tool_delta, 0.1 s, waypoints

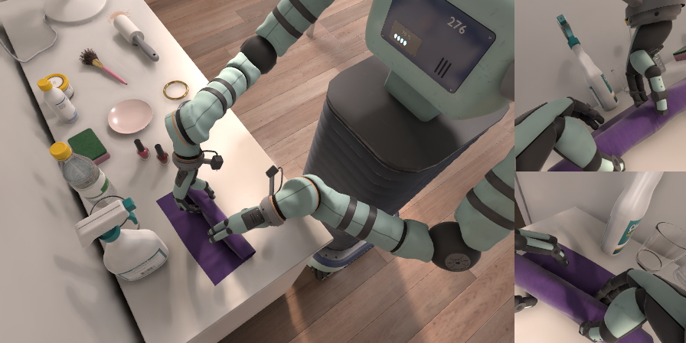R -111 692 293, 46 88 -10, -75 33 -57, 30, tips 13 15 105, 18 57 105, 3 59 105. L -58 689 229, -50 86 5, 74 40 55, 53, tips 12 -7 105, 18 -72 105, 3 -72 105. Base. Camera 718, 2 88 48, 100 -2 0

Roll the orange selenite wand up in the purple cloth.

R500501501514500505486t501520496i499488497m500494498 L500498502506500502501t500501500i500500500m500500500 B501500500
